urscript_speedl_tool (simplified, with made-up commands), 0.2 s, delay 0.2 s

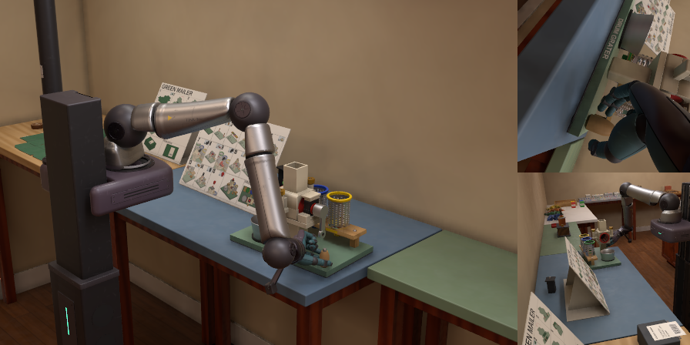R 167 832 1717, 83 42 37, -41 0 91, 45, tips 14 17 125, 24 76 126, 6 77 125, -10 41 66, -21 39 60. Base. Camera 1759, 0 32 95, 100 0 0

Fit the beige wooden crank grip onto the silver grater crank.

speedl(in_tool([0.000, 0.000, 0.000, 0.00, 0.00, 0.00]), a=5)
rq_move(135)
set_thumb([0.000, 0.000, 0.000])
set_index([0.000, 0.000, 0.000])
set_middle([0.000, 0.000, 0.000])
set_ring([0.000, 0.000, 0.000])
set_little([0.000, 0.000, 0.000])
set_base([0.000, 0.000, 0.00])
